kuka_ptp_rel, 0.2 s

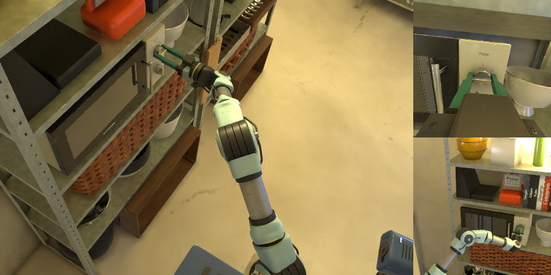R joints 26 47 -27 78 131 62 -125, 874 -554 159, 100 0 1, 0 -100 0, 39. Torso joints 719. Camera 294 304 1217, 20 -51 -84, -85 -52 11

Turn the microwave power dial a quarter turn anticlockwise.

PTP_REL {A1 -0.02, A2 -0.01, A3 0.00, A4 0.04, A5 0.07, A6 0.00, A7 -0.17}
GRIP(0.0)
